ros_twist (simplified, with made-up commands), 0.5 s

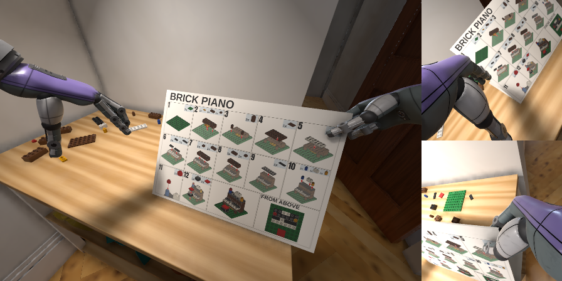R 505 -218 229, -14 82 -56, 86 -19 -48, 0, tips 15 37 124, 24 51 126, 7 50 125, -10 43 55. L 453 252 224, 0 0 -100, -71 71 0, 96, tips 15 12 123, 21 -106 124, 4 -106 125, -12 -107 122. Base. Head 4 35. Camera 217 6 398, 82 6 -57, 7 -100 0

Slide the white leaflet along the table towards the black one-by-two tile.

right_twist: {linear: {x: -0.015, y: -0.068, z: -0.001}, angular: {x: 0.00, y: 0.00, z: 0.00}}
right_gripper: {position: 0.000}
right_thumb: {thumb_x: 0.000, thumb_y: 0.000, thumb_z: 0.000}
right_index: {index_x: 0.000, index_y: 0.000, index_z: 0.000}
right_middle: {middle_x: 0.001, middle_y: 0.002, middle_z: 0.002}
right_ring: {ring_x: 0.000, ring_y: 0.000, ring_z: 0.000}
left_twist: {linear: {x: 0.000, y: 0.000, z: 0.000}, angular: {x: 0.00, y: 0.00, z: 0.00}}
left_gripper: {position: 0.096}
left_thumb: {thumb_x: 0.000, thumb_y: 0.000, thumb_z: 0.000}
left_index: {index_x: 0.000, index_y: 0.000, index_z: 0.000}
left_middle: {middle_x: 0.000, middle_y: 0.000, middle_z: 0.000}
left_ring: {ring_x: 0.000, ring_y: 0.000, ring_z: 0.000}
cmd_vel: {linear: {x: 0.000, y: 0.000}, angular: {z: 0.000}}
head: {pan: 0.00, tilt: 0.00}
